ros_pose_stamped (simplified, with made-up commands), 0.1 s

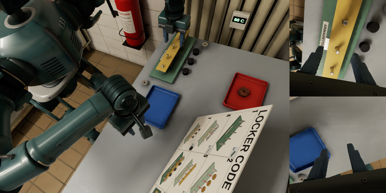R 464 -113 116, 0 1 -100, -25 -97 -1, 38. L 430 283 101, -1 0 -100, 100 -3 -1, 57. Base. Camera 650 -254 655, -33 39 -86, 89 44 -14
right_pose: {position: {x: 0.4643, y: -0.1131, z: 0.1158}, orientation: {x: -0.992, y: 0.126, z: -0.002, w: 0.003}}
right_gripper: {position: 0.0384}
left_pose: {position: {x: 0.4304, y: 0.2827, z: 0.1012}, orientation: {x: -0.719, y: -0.695, z: 0.004, w: 0.002}}
left_gripper: {position: 0.0567}
base: {forward: 0.0000, left: 0.0000, turn_left: 0.000}

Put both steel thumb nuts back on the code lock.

right_pose: {position: {x: 0.4419, y: -0.0639, z: 0.1048}, orientation: {x: -0.992, y: 0.126, z: 0.001, w: 0.000}}
left_pose: {position: {x: 0.4419, y: 0.2938, z: 0.1142}, orientation: {x: -0.685, y: -0.729, z: 0.005, w: 0.002}}
base: {forward: 0.0000, left: 0.0001, turn_left: 0.000}
